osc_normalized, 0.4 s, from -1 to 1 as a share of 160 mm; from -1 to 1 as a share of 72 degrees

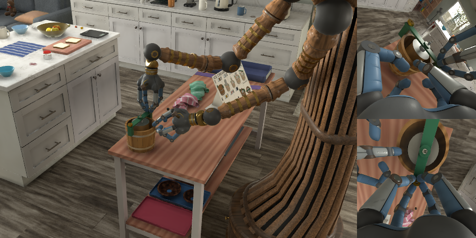R 726 -144 826, 5 9 -99, 49 -87 -5, 15, tips 0 -16 180, 16 -3 178, 5 18 180, -18 4 179. L 693 -51 786, 92 -25 -31, 30 -8 95, 15, tips 0 0 179, 34 0 132, 0 -34 132, -34 0 132. Base. Camera 615 1502 1714, -2 -87 -50, -100 1 2

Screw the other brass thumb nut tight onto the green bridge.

[-0.001, 0.005, 0.007, -0.002, -0.004, 0.068, 0.88, 0.000, -0.144, 0.054, 0.164, 0.004, 0.074, 0.006, 0.171, 0.077, -0.165, 0.001, 0.075, 0.000, 0.000, 0.000, 0.000, 0.000, 0.000, 1.00, 0.000, 0.000, 0.000, 0.000, 0.000, 0.000, 0.000, 0.000, 0.000, 0.000, 0.000, 0.000, 0.000, 0.000, 0.000]
